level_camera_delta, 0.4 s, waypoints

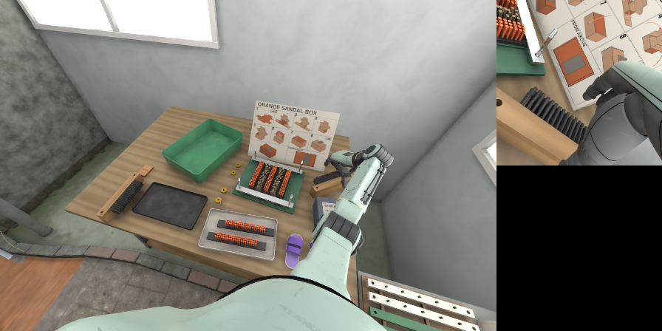R 407 721 597, 10 99 4, -35 0 94, 83, tips 19 -13 147, 20 125 148, 7 53 90, -13 48 79. Base. Head 28 48. Camera 811, 0 74 67, 100 0 0

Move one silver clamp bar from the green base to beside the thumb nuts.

R460483488503510501479t500513501i499480502m500500501r500500499 B500500500
